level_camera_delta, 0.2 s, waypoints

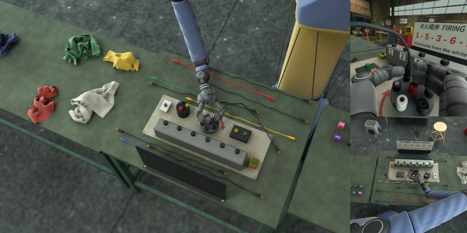R 42 1659 844, 16 14 -98, -98 -6 -17, 17, tips 0 -21 159, 15 19 160, -15 19 160. Base. Camera 2623, -8 88 47, 100 9 0

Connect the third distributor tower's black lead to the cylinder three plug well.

R497500505500500500499t500500500i500500500m500500500 B500500500
